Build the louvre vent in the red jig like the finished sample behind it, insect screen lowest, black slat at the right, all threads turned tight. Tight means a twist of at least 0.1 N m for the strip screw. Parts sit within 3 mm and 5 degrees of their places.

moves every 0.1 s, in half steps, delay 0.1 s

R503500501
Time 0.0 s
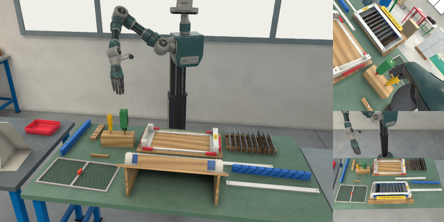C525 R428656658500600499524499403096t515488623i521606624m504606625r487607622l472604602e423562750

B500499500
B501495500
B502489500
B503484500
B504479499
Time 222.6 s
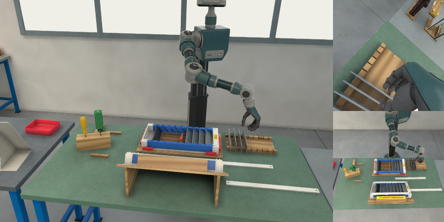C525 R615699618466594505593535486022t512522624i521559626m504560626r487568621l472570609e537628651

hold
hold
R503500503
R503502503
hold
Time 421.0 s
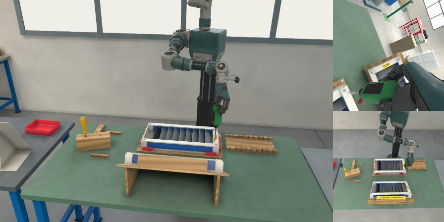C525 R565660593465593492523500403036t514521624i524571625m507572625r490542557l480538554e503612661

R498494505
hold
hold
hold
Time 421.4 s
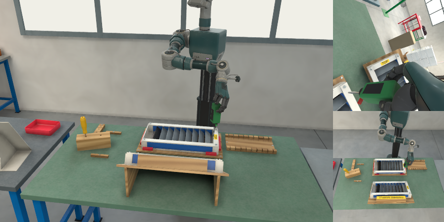C525 R564659594464593494520501402036t514521624i524571625m507572625r490542557l480538554e503612661

R514502497
R525508493
R529512491
R521512492
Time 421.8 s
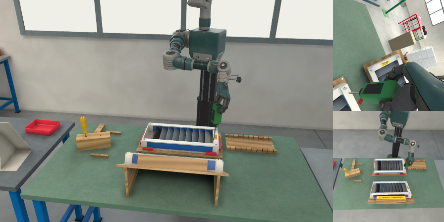C525 R567661592463593494520501402036t514521624i524571625m507572625r490542557l480538554e508613661

R509510496
R501508497
R497508499
R496506500
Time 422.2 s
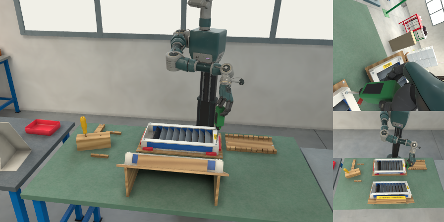C525 R569663591463593494520501402036t514521624i524571625m507572625r490542557l480538554e509614660

R499504503
R499500503
hold
hold
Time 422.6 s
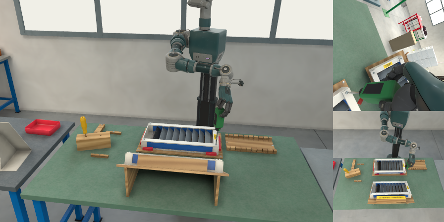C525 R569665591463593494520501402036t514521624i524571625m507572625r490542557l480538554e509615661

R501498502
R498500501
hold
hold
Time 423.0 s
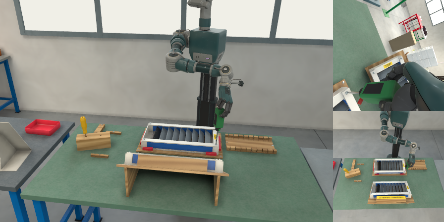C525 R568665590463593493520501402036t514521624i524571625m507572625r490542557l480538554e509615661

R501500504
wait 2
R501506504
R501512504
R502512506
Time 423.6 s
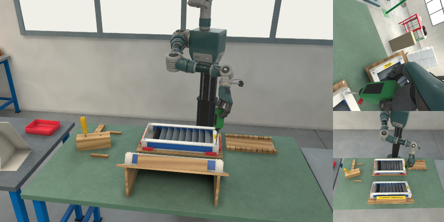C525 R569665591464593493520501402036t513521624i524571625m506572625r490542557l480538554e510615661

R500512504
hold
hold
hold
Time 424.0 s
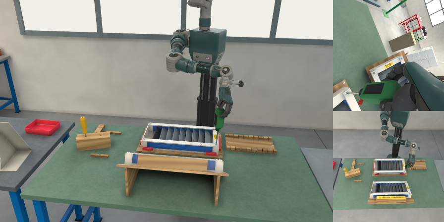C525 R569666591464593493521501402035t512521624i524571625m506572625r490542557l480538554e510615661

hold
R499508503
hold
hold
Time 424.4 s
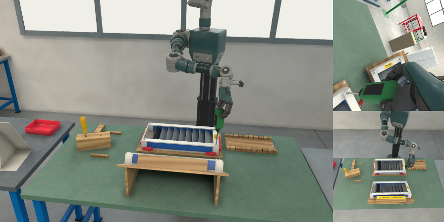C525 R569666591464593493521501402035t511521624i524571625m507573625r490542557l480538554e510616661

hold
hold
hold
hold
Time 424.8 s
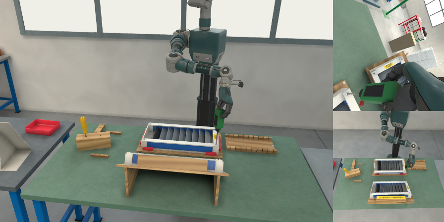C525 R569666590464593492522500402035t506521623i524569625m507573624r490542557l480538554e509616661

R498506505l499500501
R498506505t517540485i497483495
hold
hold
R498500505t518540485l501500500
